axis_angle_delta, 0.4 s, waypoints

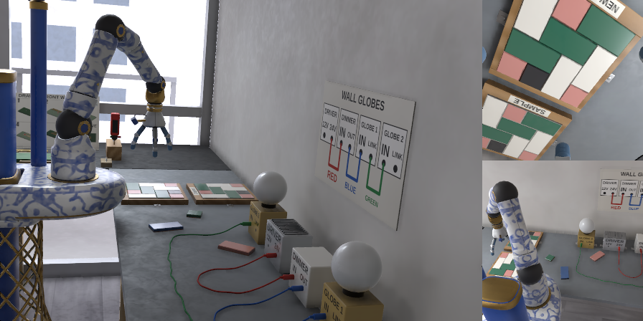R 343 288 189, 0 0 -100, 0 100 0, 142, tips 0 -82 147, 71 41 146, -72 41 146. Base. Camera 114 -1829 638, 26 94 -22, 97 -25 8

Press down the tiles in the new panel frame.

done
